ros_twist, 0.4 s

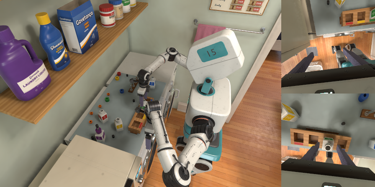R 462 -57 132, 0 0 -100, -2 -100 0, 75. L 300 279 239, 0 0 -100, 0 -100 0, 128. Base. Camera 175 797 1121, 24 -66 -71, -95 -33 -1

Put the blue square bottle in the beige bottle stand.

right_twist: {linear: {x: 0.008, y: -0.112, z: 0.108}, angular: {x: 0.00, y: 0.00, z: 0.06}}
right_gripper: {position: 0.075}
left_twist: {linear: {x: 0.000, y: 0.000, z: 0.000}, angular: {x: 0.00, y: 0.00, z: 0.00}}
left_gripper: {position: 0.128}
cmd_vel: {linear: {x: 0.000, y: 0.000}, angular: {z: 0.000}}
